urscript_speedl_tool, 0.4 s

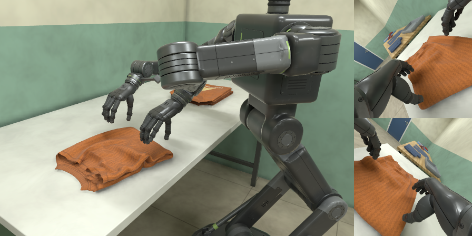R -205 389 956, -13 97 -19, -55 -23 -80, 77, tips 15 1 125, 21 93 126, 4 93 125, -12 92 121, -28 93 108. L -60 397 819, -14 98 -10, 81 18 56, 75, tips 15 -3 125, 21 -93 126, 4 -93 125, -12 -92 122, -28 -93 108. Base. Camera 481, 1 37 93, 100 -3 0

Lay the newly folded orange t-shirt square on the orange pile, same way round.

speedl(in_tool([0.015, -0.072, 0.010, 0.08, -0.01, 0.05]), a=5) # right
rq_move(92) # right
set_thumb([0.001, 0.017, 0.000]) # right
set_index([0.000, -0.021, 0.000]) # right
set_middle([0.000, -0.016, 0.000]) # right
set_ring([0.001, -0.018, 0.000]) # right
set_little([0.000, -0.019, 0.002]) # right
speedl(in_tool([0.018, 0.043, 0.009, -0.02, 0.02, 0.09]), a=5) # left
rq_move(91) # left
set_thumb([0.000, -0.015, 0.000]) # left
set_index([0.000, 0.016, 0.000]) # left
set_middle([0.000, 0.016, 0.000]) # left
set_ring([0.000, 0.019, 0.000]) # left
set_little([0.000, 0.021, 0.003]) # left
set_base([0.000, 0.000, 0.000])
